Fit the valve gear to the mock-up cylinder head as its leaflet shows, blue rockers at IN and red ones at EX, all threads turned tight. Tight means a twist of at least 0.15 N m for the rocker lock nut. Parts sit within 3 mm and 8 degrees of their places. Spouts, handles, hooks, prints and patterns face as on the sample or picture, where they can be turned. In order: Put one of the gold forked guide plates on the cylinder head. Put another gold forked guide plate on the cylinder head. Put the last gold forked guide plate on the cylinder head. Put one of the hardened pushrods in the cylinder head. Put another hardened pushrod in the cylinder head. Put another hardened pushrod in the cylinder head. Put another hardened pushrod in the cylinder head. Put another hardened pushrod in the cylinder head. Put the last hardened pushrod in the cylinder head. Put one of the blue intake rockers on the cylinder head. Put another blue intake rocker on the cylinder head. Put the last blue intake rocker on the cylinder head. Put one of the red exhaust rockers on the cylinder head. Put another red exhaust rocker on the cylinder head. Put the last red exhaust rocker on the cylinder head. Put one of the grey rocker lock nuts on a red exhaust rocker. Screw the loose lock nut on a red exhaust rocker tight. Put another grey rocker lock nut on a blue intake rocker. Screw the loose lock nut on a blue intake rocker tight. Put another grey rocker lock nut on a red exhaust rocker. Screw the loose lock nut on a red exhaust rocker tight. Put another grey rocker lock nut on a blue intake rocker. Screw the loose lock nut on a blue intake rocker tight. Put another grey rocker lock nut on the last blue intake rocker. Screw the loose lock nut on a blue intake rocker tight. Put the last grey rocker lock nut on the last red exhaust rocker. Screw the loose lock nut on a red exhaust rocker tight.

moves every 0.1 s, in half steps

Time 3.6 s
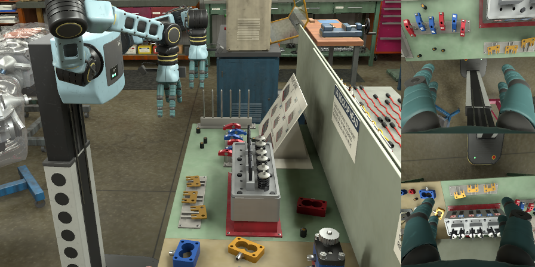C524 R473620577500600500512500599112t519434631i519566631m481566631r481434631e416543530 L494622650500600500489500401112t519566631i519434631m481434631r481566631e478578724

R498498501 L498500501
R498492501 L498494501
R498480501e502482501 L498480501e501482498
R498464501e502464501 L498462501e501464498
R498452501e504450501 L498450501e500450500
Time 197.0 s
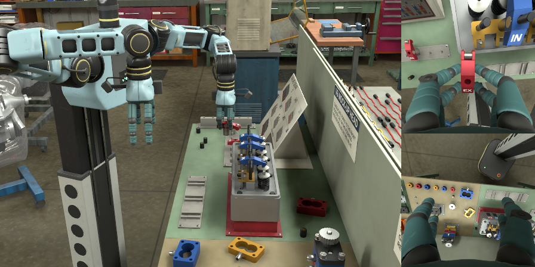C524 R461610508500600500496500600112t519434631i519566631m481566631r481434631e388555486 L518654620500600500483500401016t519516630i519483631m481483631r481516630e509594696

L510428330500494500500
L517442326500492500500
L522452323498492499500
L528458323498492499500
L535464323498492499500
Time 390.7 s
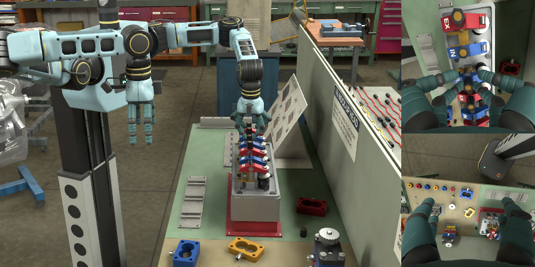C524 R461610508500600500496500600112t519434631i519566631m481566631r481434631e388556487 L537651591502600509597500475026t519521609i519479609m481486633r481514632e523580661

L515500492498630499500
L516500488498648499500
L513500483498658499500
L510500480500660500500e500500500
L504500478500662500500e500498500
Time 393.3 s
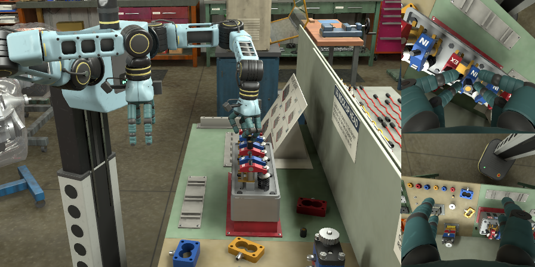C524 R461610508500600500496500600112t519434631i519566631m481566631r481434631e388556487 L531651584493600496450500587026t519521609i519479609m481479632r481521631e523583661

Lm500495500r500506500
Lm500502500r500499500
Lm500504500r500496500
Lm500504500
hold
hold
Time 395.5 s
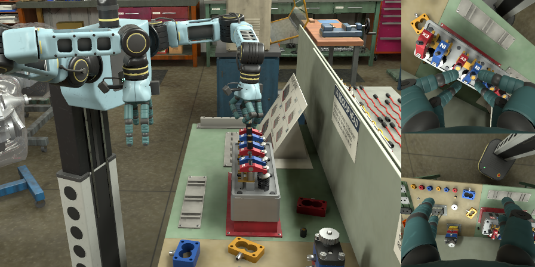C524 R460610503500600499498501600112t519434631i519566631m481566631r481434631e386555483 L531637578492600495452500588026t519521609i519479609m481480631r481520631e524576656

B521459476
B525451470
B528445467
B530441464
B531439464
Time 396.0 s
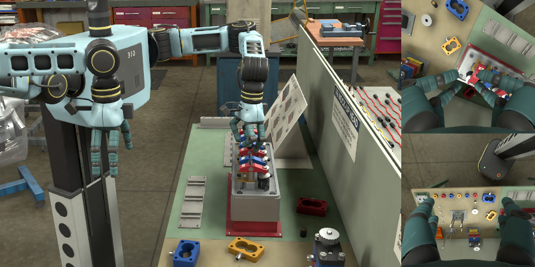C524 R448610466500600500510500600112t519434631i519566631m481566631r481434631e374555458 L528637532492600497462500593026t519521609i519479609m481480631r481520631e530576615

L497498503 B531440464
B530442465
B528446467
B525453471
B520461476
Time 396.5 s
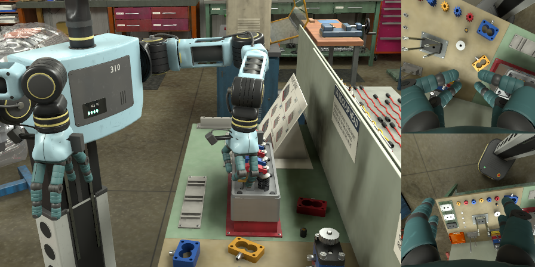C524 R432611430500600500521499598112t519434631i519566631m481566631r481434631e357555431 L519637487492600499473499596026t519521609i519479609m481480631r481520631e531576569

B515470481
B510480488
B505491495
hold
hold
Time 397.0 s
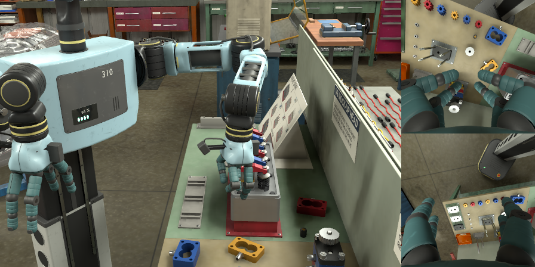C524 R427610423500600500524500597112t519434631i519566631m481566631r481434631e351554423 L516637477492600498476500597026t519521609i519479609m481480631r481520631e530576555

hold
hold
hold
hold
hold
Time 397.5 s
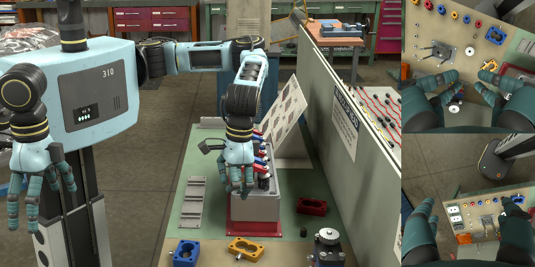C524 R427610423500600500524500597112t519434631i519566631m481566631r481434631e351555423 L516637477492600498476500597026t519521609i519479609m481480631r481520631e530576554

hold
hold
hold
hold
hold
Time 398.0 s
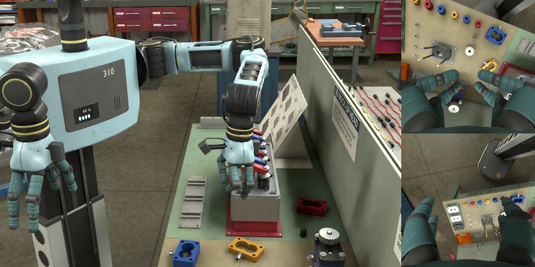C524 R427610423500600500524500597112t519434631i519566631m481566631r481434631e351555423 L516637477492600498476500597026t519521609i519479609m481480631r481520631e530576554

L507508510500488500500
L521520523500472500500
L542542543500446500500
L562560560500422500500
L577576572500404500500
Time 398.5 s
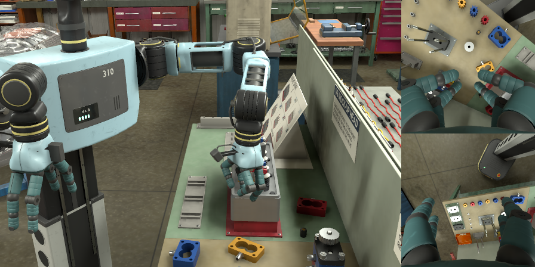C524 R427610423500600500524500597112t519434631i519566631m481566631r481434631e351555423 L523644483493600496448499586026t519521609i519479609m481480631r481520631e531578560

L585584581500392500500
L588588584500388500500
L590588586501386498500
L590588586501386498500e492522564
L588588584501386498500
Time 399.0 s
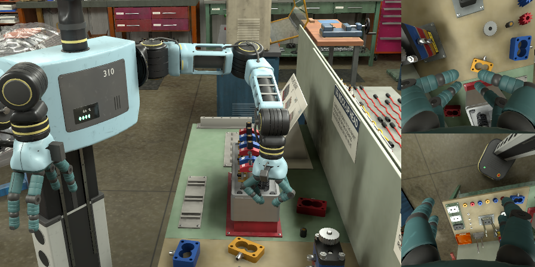C524 R427610423500600500524500597112t519434631i519566631m481566631r481434631e351555423 L541661499497600492403499525026t519521609i519479609m481480631r481520631e531585575

L588588584499386498500
L588590584499384498500
L588590584501384498500
L588590584501384498500
L589588582501386498500
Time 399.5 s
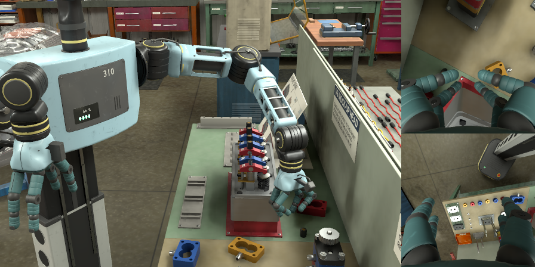C524 R427610424500600500524500597112t519434631i519566631m481566631r481434631e351555423 L559680515503600493414499448026t519521609i519479609m481480631r481520631e529590582

L587584579501388498500
L579576573501398498500
L567566563501412498500
L547548545501436498500
L531532530499458498500
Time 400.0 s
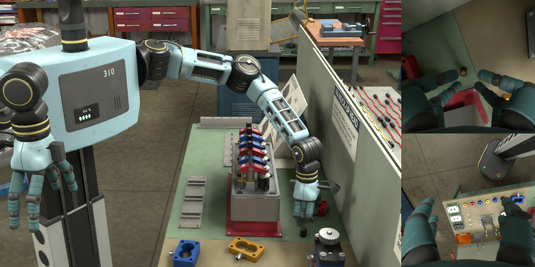C524 R428610424500600500524500597112t519434631i519566631m481566631r481434631e351555423 L573693528507600497461500408026t519521609i519479609m481480631r481520631e528597580

L515516515
L507506506
L501500502501498498500
hold
hold
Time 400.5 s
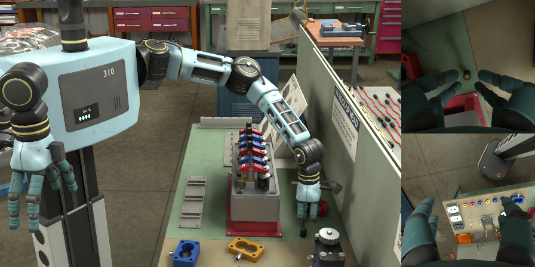C524 R427610424500600500524500597112t519434631i519566631m481566631r481434631e351555423 L575695529508600497466500406026t519521609i519479609m481480631r481520631e528598579

hold
hold
L498500499
L496498499
hold
L496498499
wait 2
L501508502
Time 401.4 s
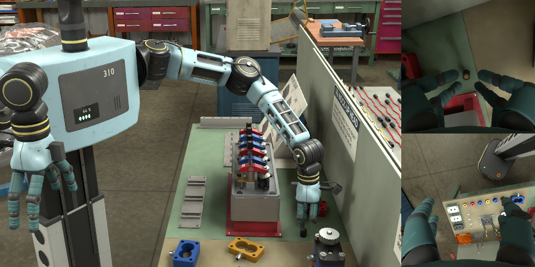C524 R427610424500600500524500597112t519434631i519566631m481566631r481434631e351555423 L575695529508600497466500406026t519521609i519479609m481480631r481520631e528598579

L503520503
L505538504500502500500
L505550504
L503550503
L499540502
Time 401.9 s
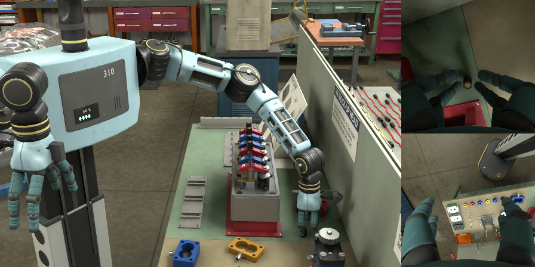C524 R428610423500600500524500597112t519434631i519566631m481566631r481434631e351555423 L576703529508600497466500406026t519521609i519479609m481480631r481520631e527602575

L499524502
L498512501
hold
hold
hold
Lm500507500r500493500
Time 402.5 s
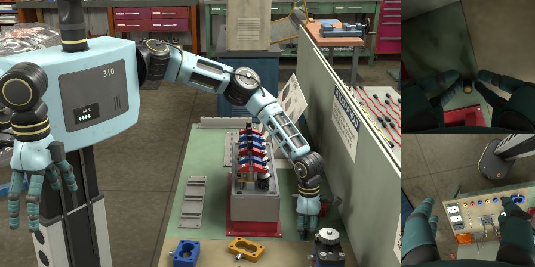C524 R427610424500600500524500597112t519434631i519566631m481566631r481434631e351555423 L576705529508600497465500406026t519521609i519479609m481480631r481520631e527604573

hold
Lm500506500r500494500
Lm500504499r500496499
Lm500506499r500493499
Lm500509498r500491498
Lm500511497r500489497
Lm500513496r500488495
Lm500514494r500486494
Lm500516493
hold
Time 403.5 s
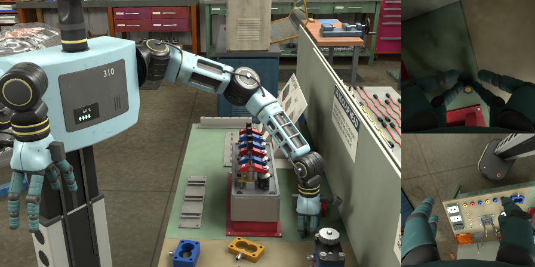C524 R427610424500600500524500597112t519434631i519566631m481566631r481434631e351555423 L576705529508600497465500406026t519521609i519479609m481486632r481514632e527604573

hold
L499486502e504486501
L498468501
L494436507500492500500
L489408516500478500500
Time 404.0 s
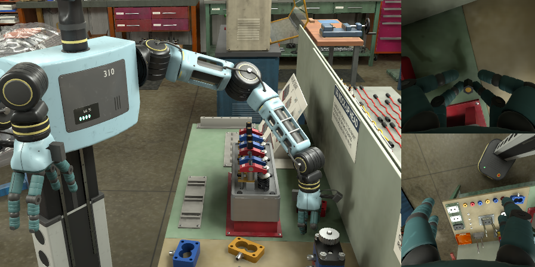C524 R428610423500600500524500597112t519434631i519566631m481566631r481434631e351555423 L576700530508600497467500406026t519521609i519479609m481486632r481514632e528601575

L478382527500448500500
L468368539500420500500
L459360548500396500500
L454360551500386500500
L450366552501382502500
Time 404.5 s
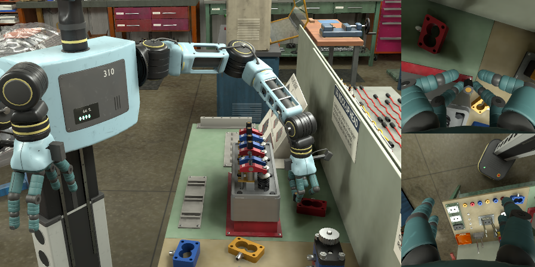C524 R427610424500600500524500597112t519434631i519566631m481566631r481434631e351555423 L569674538509600502524499403026t519521609i519479609m481486632r481514632e525588593

L448376550501382502500
L449390548501380502500
L448404543502380501500
L446420543502380501500
L443438540501380502500
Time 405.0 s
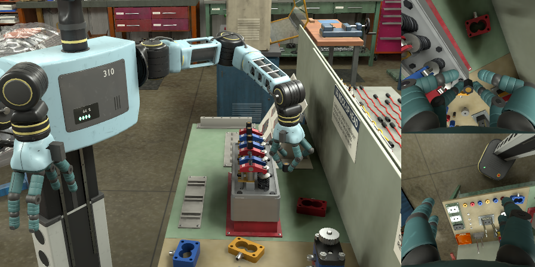C524 R427610424500600500524500597112t519434631i519566631m481566631r481434631e351555423 L559654547505600507587499451026t519521609i519479609m481486632r481514632e518583606

L441452537501380502500
L440464535499380502500
L438470534501380502500
L437474532501380502500
L435474529501380502500
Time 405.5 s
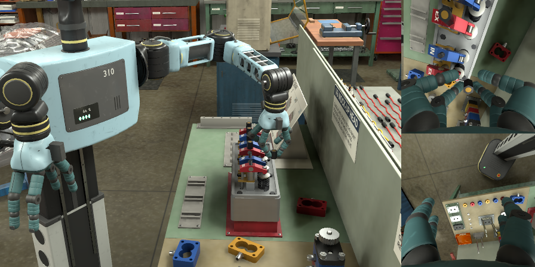C524 R427610424500600500524500597112t519434631i519566631m481566631r481434631e351555423 L547647553498600508595500530026t519521609i519479609m481486632r481514632e512582614

L435476525499380502500
Re500498500 L433478524500382500500e456504537
L431480522499382502500
L432484518499384502500
L435488517499390502500
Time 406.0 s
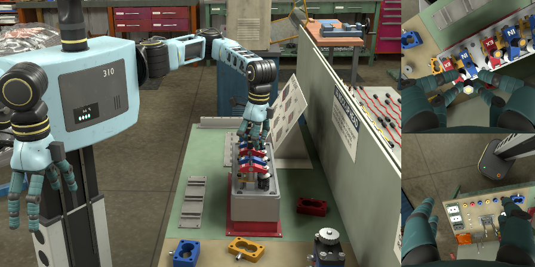C524 R427610424500600500524500597112t519434631i519566631m481566631r481434631e351554423 L534643557493600504544500590026t519521609i519479609m481486632r481514632e503583622

L444492513501410502500
L458494509501432502500
L476496505499460502500
hold
hold
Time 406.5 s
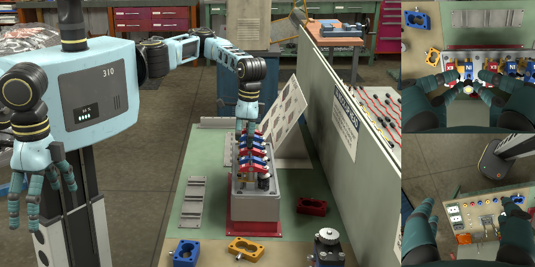C524 R427610424500600500524500597112t519434631i519566631m481566631r481434631e351554423 L528643559491600501508500600026t519521609i519479609m481486632r481514632e497583626

hold
hold
L498504501
L500510500
L504518501
L506522502
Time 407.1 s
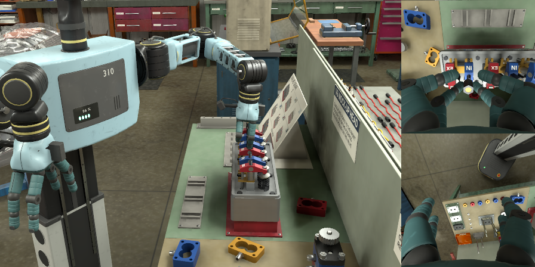C524 R427610424500600500524500597112t519434631i519566631m481566631r481434631e351554423 L529644559491600500508500600026t519521609i519479609m481486632r481514632e497583625

L505526504
L501526502
L499526502
L498524501
L498520501
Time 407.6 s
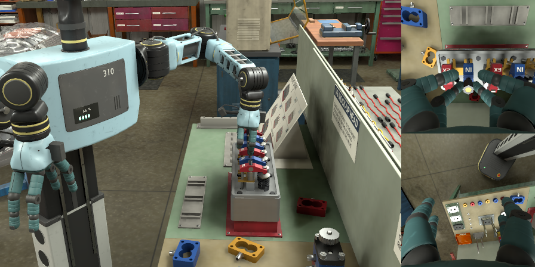C524 R427610424500600500524500597112t519434631i519566631m481566631r481434631e351554423 L529650559491600501508500600026t519521609i519479609m481486632r481514632e498582625

L498516501
hold
hold
hold
hold
L498502506500532500500e501508496
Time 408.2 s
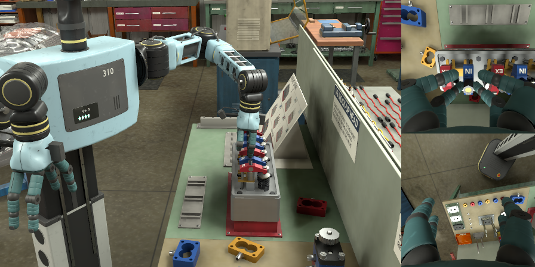C524 R427610424500600500524500597112t519434631i519566631m481566631r481434631e351554423 L529651559491600500508500600026t519521609i519479609m481487632r481515632e498582625

L501502511500570500500
L504502516500610500500
L509502519500638500500
L513502518502654501500
L516502515502660501500e503500497
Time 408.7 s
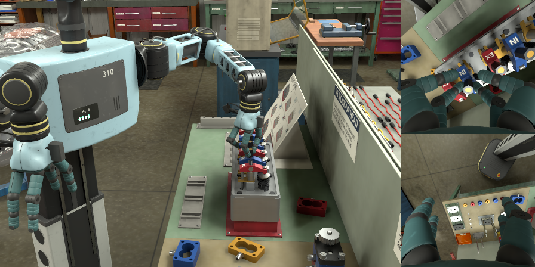C524 R427610424500600500524500597112t519434631i519566631m481566631r481434631e351555423 L530651562494600506570500572026t519521609i519479609m481487631r481515632e498582625

L519502512502662501500m500501499r500497499e501500498
L521502506500664500500m500502499r500495498e499502498
L522502502500664500500m500503499r500493497
L520500495500664500500m500505498r500490496
L517500492501662498500m500508498r500488496
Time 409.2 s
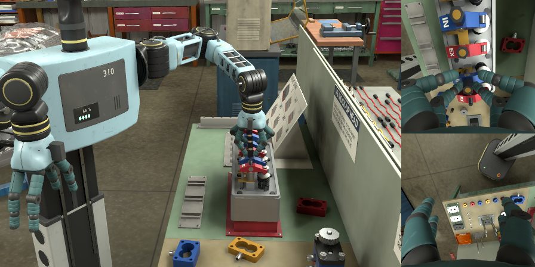C524 R428610424500600500524500597112t519434631i519566631m481566631r481434631e351554423 L535652563502600508595500469026t519521609i519479609m481485632r481514631e498582625

L514500487501662498500m500510497r500487495e496500501
L511500484501662498500e494502500
L507500481501662498500e495504503
L504500480500664500500e497500503
L498500479498664499500e498498501
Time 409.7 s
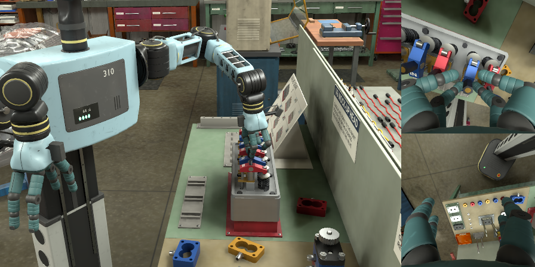C524 R427610424500600500524500597112t519434631i519566631m481566631r481434631e351554423 L538652559509600502515500401026t519521609i519479609m481485632r481514631e498582625

L493500479498664499500e498498501
L489500480498662499500e498498501
L484500483498662499500e498498501
L481500486498662499500
L478500489498662499500
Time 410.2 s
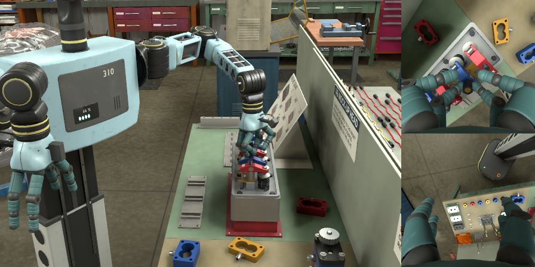C524 R427610424500600500524500597112t519434631i519566631m481566631r481434631e351554423 L536652555505600493418500443026t519521609i519479609m481485632r481514631e498582625

L476500495500662500500m500503499r500498500
L477500500500662500500m500505498r500497499e504500499
L478500504500660500500m500507498r500495499e504502499
L479500508499648502500m500510497r500493498e504502499
L483500510499626502500m500512496r500490497e504500499
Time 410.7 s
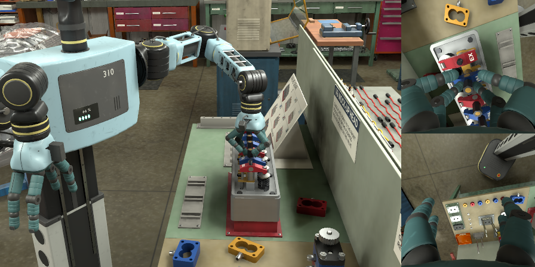C524 R427610424500600500524500597112t519434631i519566631m481566631r481434631e351555423 L532652555496600492412500547026t519521609i519479609m481486632r481515632e498581625

L487500509499586502500m500513496r500488496e504500499
Le502500501
hold
L498500501500506500500
hold
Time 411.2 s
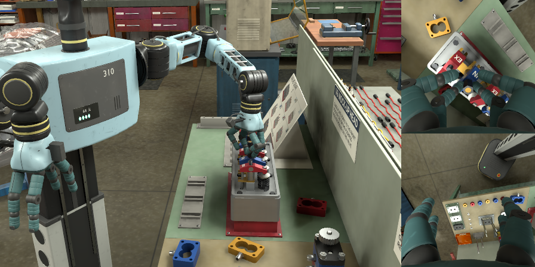C524 R427610424500600500524500597112t519434631i519566631m481566631r481434631e351554423 L530652556493600494435500576026t519521609i519479609m481486632r481515632e498581625

hold
Lm500502499r500497499
Lm500493500r500507500
Lm500490499r500510499
Lm500490499r500510499
Lm500496500r500503500
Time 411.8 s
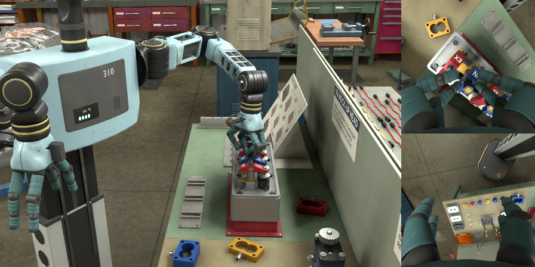C524 R427610424500600500524500597112t519434631i519566631m481566631r481434631e351554423 L530652556493600494436500577026t519521609i519479609m481478631r481523631e498581625

Lm500501500r500498500
Lm500504500r500496500
hold
hold
Lr500499500
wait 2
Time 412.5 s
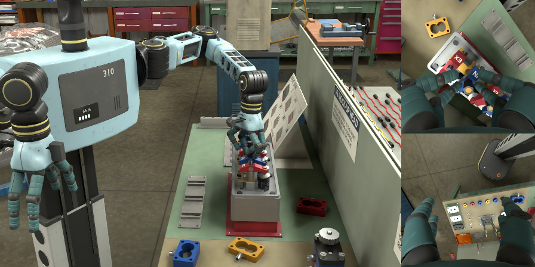C524 R427610424500600500524500597112t519434631i519566631m481566631r481434631e351554423 L530652556493600494436500577026t519521609i519479609m481480631r481520631e498581625

L499494498500470500500
L504490495500438500500
L509492492500398500500
L515494492500370500500e497502503
L518498495501352498500e497504503
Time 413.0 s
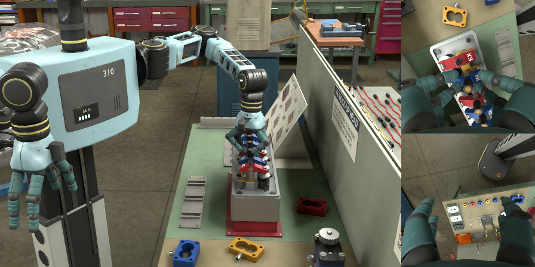C524 R427610424500600500524500597112t519434631i519566631m481566631r481434631e351555423 L532651554497600492405499532026t519521609i519479609m481481631r481520631e498581625

L521498500501344498500e497504503
L520498504501340498500e497502503
L520498510498340499500e499500502
L517498513498340499500e499502502
L514500517500340500500e502502501
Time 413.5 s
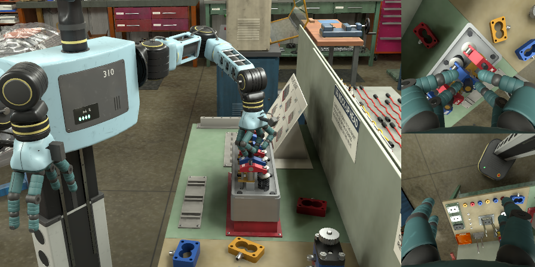C524 R427610424500600500524500597112t519434631i519566631m481566631r481434631e351555423 L537651556506600493428500431026t519521609i519479609m481481631r481520631e497581625

L511500520501340498500e502502501
L506500523501340498500e504502499
L501498525501340498500e500502500
L495498526500340500500e502502499
Re501500498 L489498524500340500500e502504499
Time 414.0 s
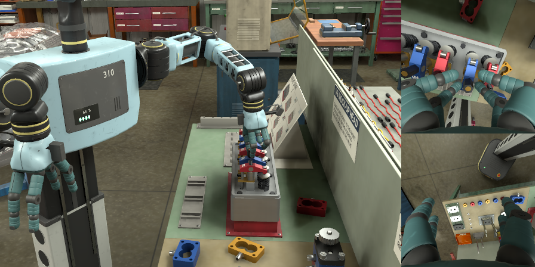C524 R427610424500600500524500597112t519434631i519566631m481566631r481434631e351555423 L538651560509600502529500404026t519521609i519479609m481481631r481520631e497582625

L486500521500340500500e503504497
L483500516502340501500e505506497
L480500513502340501500
L476498510502340501500
L474498505500338500500
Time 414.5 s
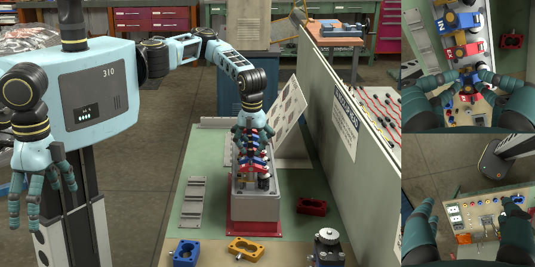C524 R428610424500600500524500597112t519434631i519566631m481566631r481434631e351555423 L534651563501600509598500482026t519521609i519479609m481481631r481520631e498583625

L475498501500338500500
L474500495500340500500
L478500489502340501500e501506498
L481500486502344501500
L486498483500360500500
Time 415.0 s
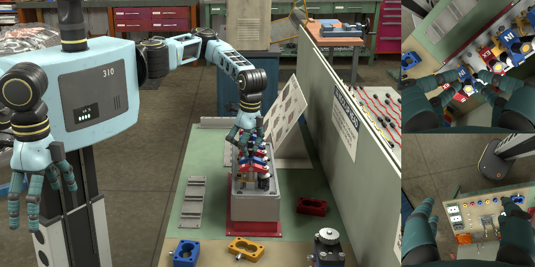C524 R427610424500600500524500597112t519434631i519566631m481566631r481434631e351555423 L530651562493600506561500579026t519521609i519479609m481481631r481520631e498583625

L489498487500382500500
L493500490500422500500
L495500496
hold
hold
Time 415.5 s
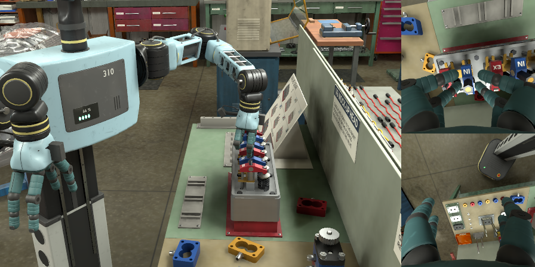C524 R427610424500600500524500597112t519434631i519566631m481566631r481434631e351555423 L529651560491600503522499598026t519521609i519479609m481481631r481520631e498583625

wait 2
Lm500509500r500491500
hold
Lm500507500
Lm500507499r500494499
Lm500510497r500490497
Lm500513496r500487496
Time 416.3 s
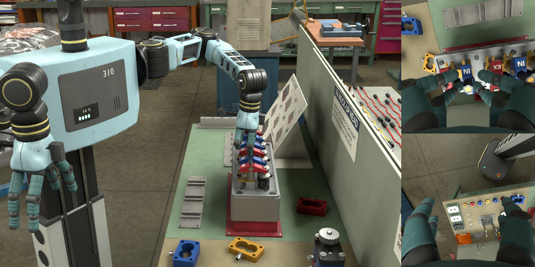C524 R427610424500600500524500597112t519434631i519566631m481566631r481434631e351555423 L529651560491600502522500598026t519521609i519479609m481486632r481514632e498583625

Lm500516494r500484494
Lm500517493r500483493
Lm500518492r500482492
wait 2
L500498506500528500500
L502498509500560500500
L506500514500602500500
L510500517500630500500e499502498
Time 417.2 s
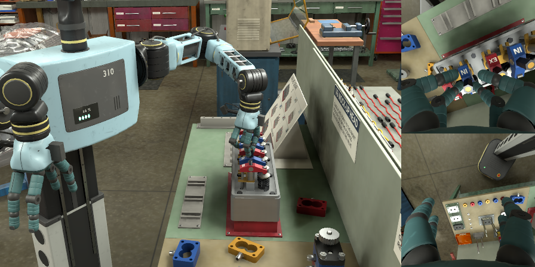C524 R427610424500600500524500597112t519434631i519566631m481566631r481434631e351555423 L530651561492600505554500584026t519521609i519479609m481486632r481514632e498582625

L514500517500648500500e500502500
L519500514500656500500e500502500
L521500508500660500500
L522500504500660500500
L521500498500660500500
